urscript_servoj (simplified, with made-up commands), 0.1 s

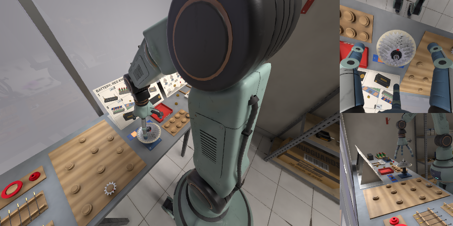R joints 10 1 123 2 48 -84, 349 -60 181, 0 1 -100, 30 95 1, 142, tips 0 -83 147, 71 41 147, -71 41 147. Torso joints 280. Base. Camera 22 149 673, 42 -52 -74, -77 -63 0
servoj([0.1773, 0.0246, 2.1447, 0.0432, 0.8445, -1.4702])
rq_move(0)
set_thumb([0.000, -0.083, 0.147])
set_index([0.071, 0.041, 0.147])
set_middle([-0.071, 0.041, 0.147])
set_torso([0.280])
set_base([0.000, 0.000, 0.0000])

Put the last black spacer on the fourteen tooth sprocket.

servoj([0.1846, 0.0243, 2.1453, 0.0445, 0.8445, -1.4783])
set_thumb([0.000, -0.076, 0.146])
set_index([0.066, 0.038, 0.147])
set_middle([-0.066, 0.038, 0.147])
set_base([0.000, 0.000, -0.0001])
